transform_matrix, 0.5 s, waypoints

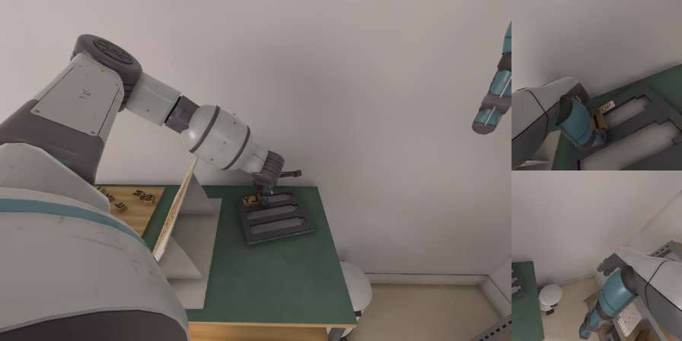R 597 76 1374, 0 0 -100, 100 0 0, 119, tips 21 -14 152, 30 130 154, 6 130 155. L 618 551 864, 0 2 -100, -46 -89 -2, 23, tips 21 -27 153, 23 -86 155, 9 -56 79. Base. Camera 155 65 1491, 53 60 -60, 75 -66 0
right matrix: 0.000 1.000 0.001 0.597 1.000 0.000 -0.003 0.076 -0.003 0.001 -1.000 1.374; gripper: 0.119; thumb: 0.021 -0.014 0.152; index: 0.030 0.130 0.154; middle: 0.006 0.130 0.155
left matrix: 0.890 -0.457 0.001 0.618 -0.456 -0.889 0.022 0.551 -0.009 -0.019 -1.000 0.864; gripper: 0.023; thumb: 0.021 -0.027 0.153; index: 0.023 -0.086 0.155; middle: 0.009 -0.056 0.079
base: 0.000 0.000 0.000

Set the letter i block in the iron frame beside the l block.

right matrix: 0.001 1.000 0.000 0.597 1.000 -0.001 0.000 0.076 0.000 0.000 -1.000 1.374
left matrix: 0.890 -0.456 0.001 0.618 -0.456 -0.890 0.022 0.551 -0.010 -0.020 -1.000 0.864; gripper: 0.029; thumb: 0.021 -0.023 0.153; index: 0.022 -0.090 0.155; middle: 0.009 -0.055 0.081
